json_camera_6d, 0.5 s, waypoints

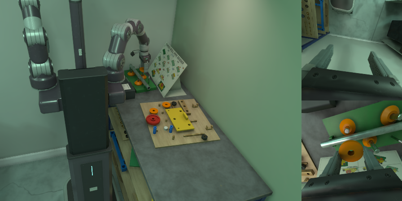R -49 -242 1938, -1 80 60, -37 -56 74, 57. L -691 -307 1574, -8 81 58, -94 13 -31, 94. Base. Camera 1082, 8 -81 -58
{"right": {"position": [-0.049, -0.242, 1.938], "rotation": [-0.931, 0.209, -0.300, -0.365, -0.559, 0.744], "gripper": 0.057}, "left": {"position": [-0.691, -0.307, 1.574], "rotation": [0.325, 0.568, -0.756, -0.942, 0.126, -0.310], "gripper": 0.094}, "base": [0.000, 0.000, 0.000]}

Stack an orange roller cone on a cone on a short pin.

{"right": {"position": [-0.136, -0.301, 2.033], "rotation": [-0.893, 0.274, -0.358, -0.451, -0.538, 0.712], "gripper": 0.047}, "left": {"position": [-0.691, -0.307, 1.574], "rotation": [0.325, 0.568, -0.756, -0.942, 0.127, -0.310], "gripper": 0.094}, "base": [0.000, 0.000, 0.000]}
